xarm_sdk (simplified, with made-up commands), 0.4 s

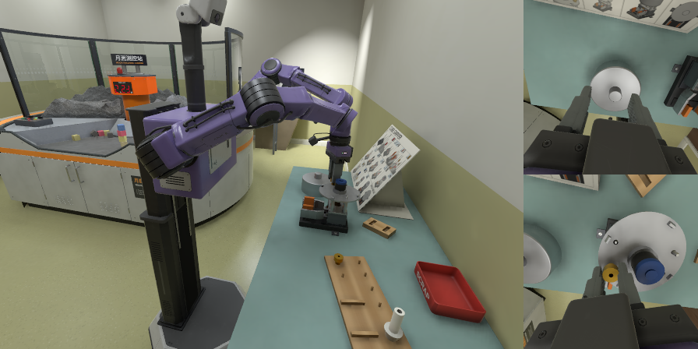R 525 66 152, 0 0 -100, 36 -93 0, 23. L 520 281 181, 0 0 -100, -1 -100 0, 56. Base. Camera 466 -782 507, -22 89 -40, 97 24 2
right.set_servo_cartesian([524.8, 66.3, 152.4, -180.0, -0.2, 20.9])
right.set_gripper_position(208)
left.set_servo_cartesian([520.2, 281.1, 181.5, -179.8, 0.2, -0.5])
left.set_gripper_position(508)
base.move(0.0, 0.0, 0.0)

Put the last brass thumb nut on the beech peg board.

right.set_servo_cartesian([525.0, 66.4, 154.3, -180.0, -0.1, 80.3])
right.set_gripper_position(0)
left.set_servo_cartesian([520.2, 281.3, 181.5, -179.9, 0.2, -0.5])
